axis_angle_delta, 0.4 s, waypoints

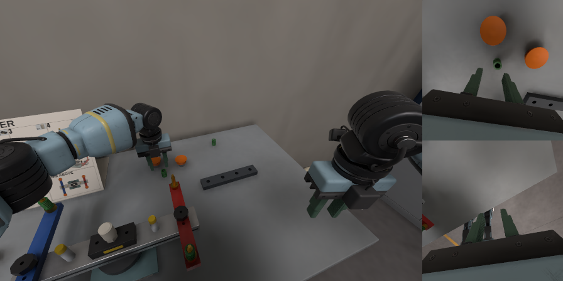R 378 -231 211, 0 1 -100, 3 -100 -1, 34. L 641 195 72, -1 -1 -100, 33 -94 0, 41. Base. Camera 185 0 540, 79 0 -61, 0 -100 0

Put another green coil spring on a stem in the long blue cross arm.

right position: 2.4 -15.1 0.8; rotation: -0.03 0.03 -1.00 9.9
left position: 1.1 -0.6 -1.6; rotation: 0.00 -0.67 0.74 0.9
base: 0.0 0.0 0.0
